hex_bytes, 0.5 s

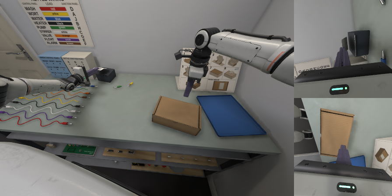R 207 359 389, 0 100 0, 34 0 94, 0. L -381 387 697, 28 15 95, -3 99 -15, 0. Base. Head 20 45. Camera 520, 0 71 71, 100 0 0

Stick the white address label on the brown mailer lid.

800800800800800800FFF9A58017687FF80D802FF9800800800800800
